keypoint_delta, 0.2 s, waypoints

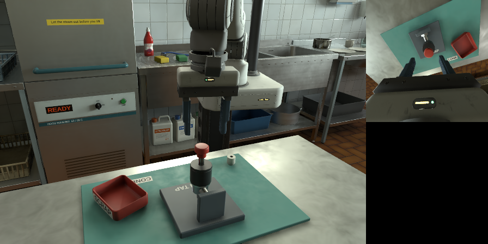R 47 232 497, 0 100 0, -100 0 -10, 62. Base. Camera 439, 0 40 91, 100 -1 0

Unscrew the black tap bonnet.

R496533495499501500499501499
